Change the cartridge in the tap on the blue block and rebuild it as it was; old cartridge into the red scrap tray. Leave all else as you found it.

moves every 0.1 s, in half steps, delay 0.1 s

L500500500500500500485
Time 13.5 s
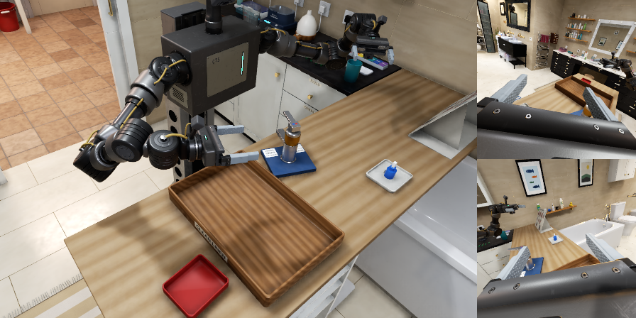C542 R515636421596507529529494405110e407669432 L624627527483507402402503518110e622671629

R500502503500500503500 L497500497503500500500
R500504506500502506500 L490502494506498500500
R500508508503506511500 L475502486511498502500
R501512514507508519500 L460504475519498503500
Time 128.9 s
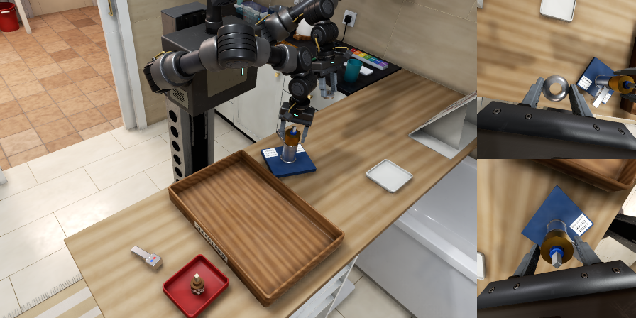C542 R558688492500600500401500512067e504593470 L594665532523593471422500438049e605584605

R500500500500374500500
R500500500500374500500e496476523
R500500500501376499500
R500498500501374499500
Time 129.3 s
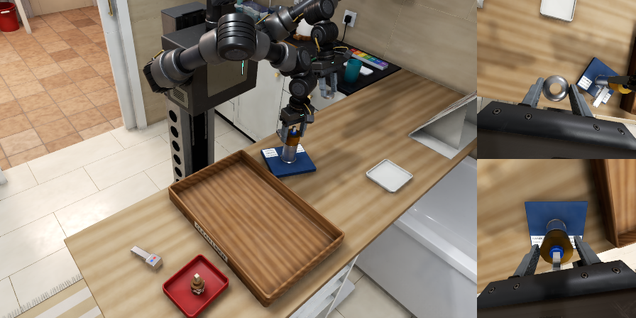C542 R558689492500600500425500434067e503589475 L595665532523593471422500438049e605584605

R500500500500374500500e497478527
R500500500499378499500e498486517
R500500500499386499500
R500498500500414500460
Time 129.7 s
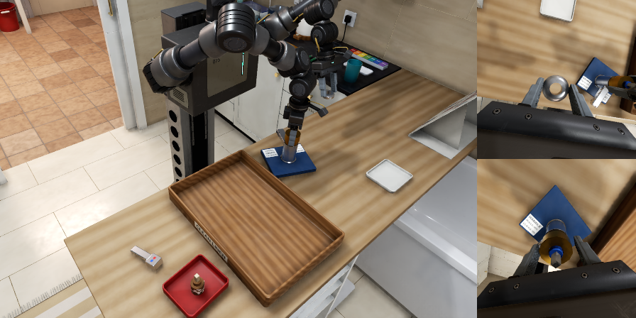C542 R558689492500600500498500400067e503586478 L595665532523593471422500438049e605584605

R499500499500454500460
R500500500500484500460
R501500499500498500460
R501500499500500500490
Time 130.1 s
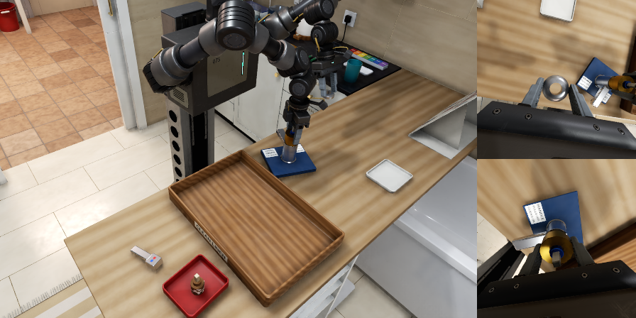C542 R558688492500600500528500404054e503585479 L595665532523593471422500438049e605584605

R500500500500502500490
R500500500500524500490
R500500500500564500500
R500500500500600500500
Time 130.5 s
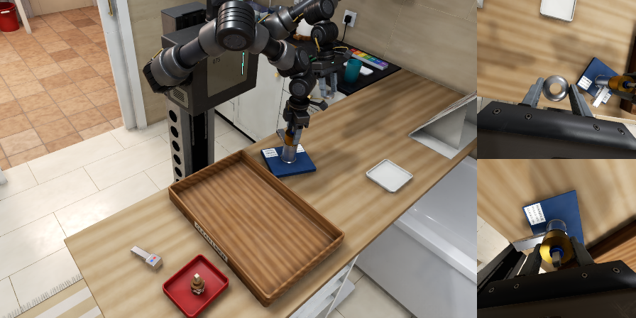C542 R558688492500600500518500402054e503585479 L595665532523593471422500438049e605584605

R500500500500620500500
R500500500500630500500
R500500500500632500500e501524474
R500500500500632500500
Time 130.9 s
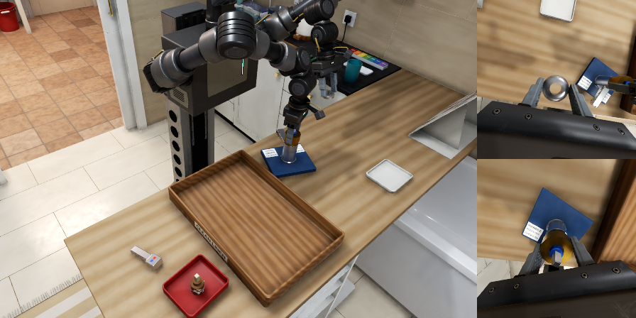C542 R558688492500600500433500426054e503591473 L595665532523593471422500438049e605584605

R500500500500632500500
R500500500501634499500e503524479
R500500500501632499500
R500500500501626499500
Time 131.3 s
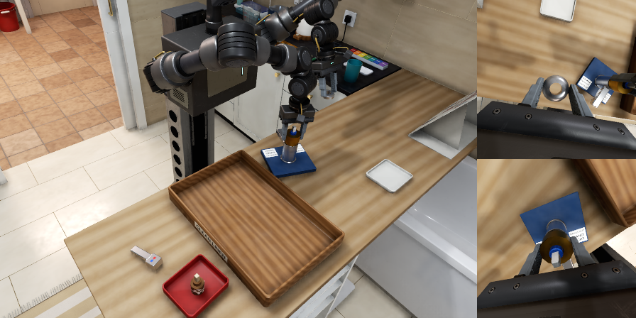C542 R558688492500600500400500505054e504595469 L595665532523593471422500438049e605584605

R500500500501620499500
R500500500501600499500e502516486
R500500500501572499500
R501500499501548499500
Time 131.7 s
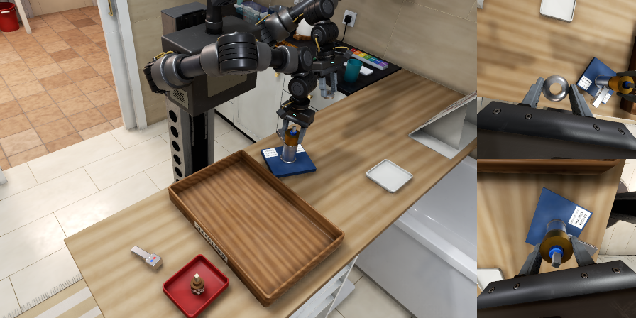C542 R558689492500600500425500567054e505599466 L595665532523593471422500438049e605584605

R501500499501540499500
R501500499501540499500
R501500499501540499500
R501500499501542499500
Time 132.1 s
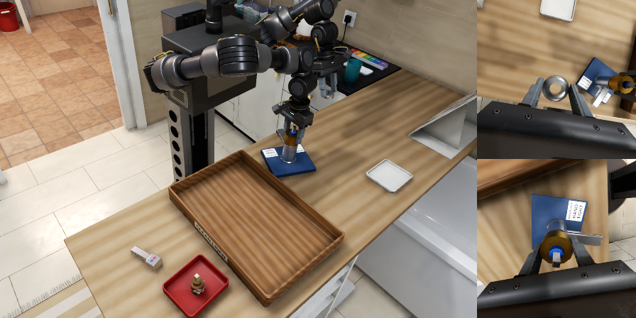C542 R558689492500600500446500584054e505601465 L594665532523593471422500438049e605584605

R501500499501542499500
R501500499501542499500
R501500499501542499500
R501500499501542499500e500502497
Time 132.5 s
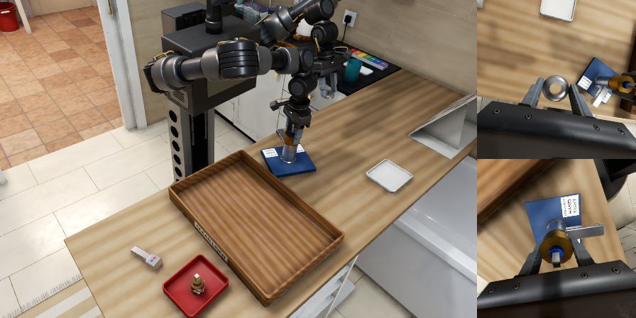C542 R558689492500600500470500595054e506603464 L594665532523593471422500438049e605584605

R501500499500546500500e496490504
R500500500500500500500e500500500
hold
hold
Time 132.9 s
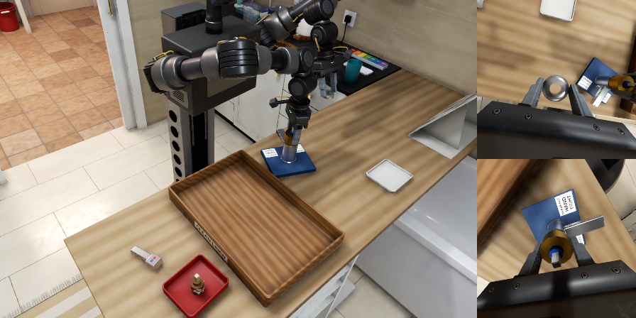C542 R558689492500600500480500598054e506603464 L595665533523593471422500438049e605584605

hold
hold
R500500500500490500518
hold
hold
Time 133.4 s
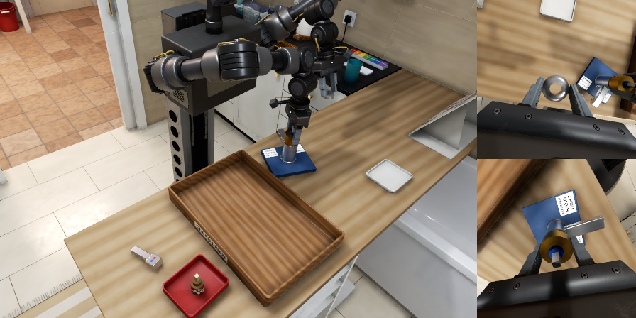C542 R558689492500600500479500598059e506603464 L594665532523593471422500438049e605584605

hold
hold
hold
R499498499500500500486 L499500499
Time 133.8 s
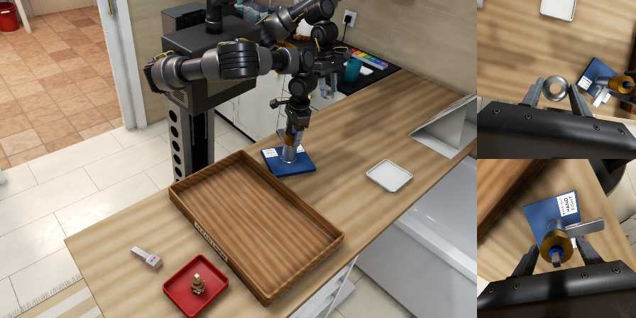C542 R558689492500600500476500597072e506603464 L595665532523593471422500438049e605584605

R500492500 L495500493500502500500
R500482500e492476509 L488500487500504500500
R499462499500498500500e484458518 L476498473500508500500
R494444495500496500500e476450518 L464498460500514500500
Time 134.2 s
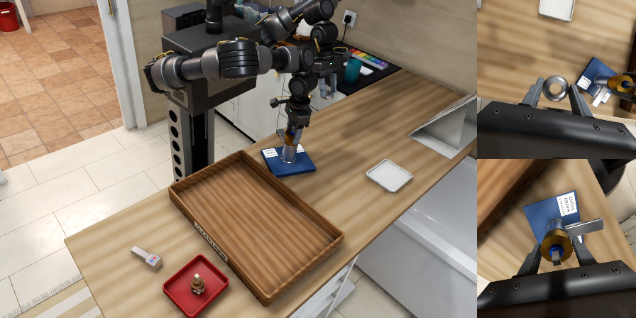C542 R558686492500600500476500597058e504599465 L593665531523593471421500439049e605584602

R484430485499492499500e464450508 L447500442500520500500
R476428473498486496500e453450496 L435500426500524500500
R461440457497476495500 L423500412500526500500
R449456443497468495500 L415500403499530501500
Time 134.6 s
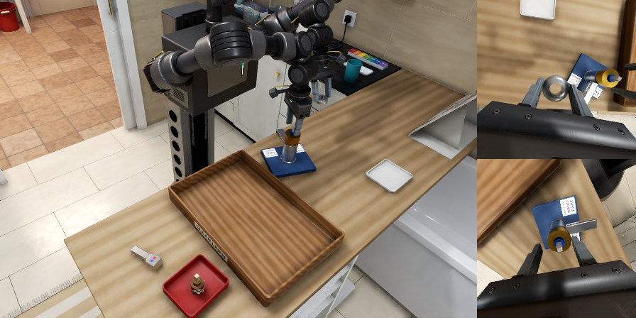C542 R555673489501600499469501595058e496589465 L583665519519593468413500450049e600582588

R432474429494458495500 L414500402497532500500e458498409
R423488415493450493500 L418500406497530500500e454500416
R414498407490446494500 L429500421497526500500e459502429
R409500403488444492500 L441504434497522500500
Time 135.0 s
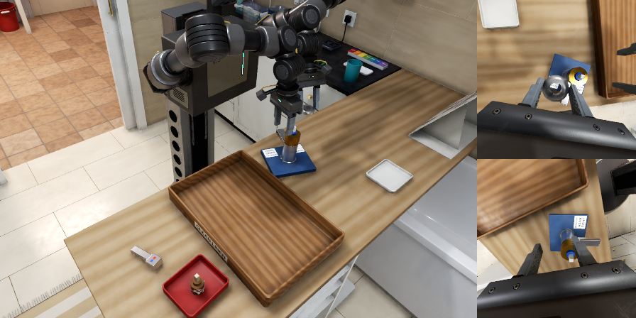C542 R544669477506600496447506585058e483586457 L569665502513593465406500466049e594581575

R409500403487444494500 L459514453497516500500
R409498403484442494500e374506455 L470526468497510500500
R408500402484442494500e373512462 L483528483499506499500
R409498403483444495500e373520468 L493520493
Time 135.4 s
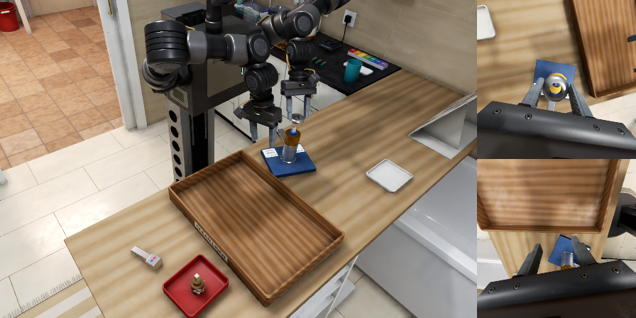C542 R524669455514599491417517554058e453587444 L559669491508592462402500478049e589584563

R408500402481444497500e372530472 L499512499
R408500402481444497500e374536479
R408500402480442498500
R409498403477442498500
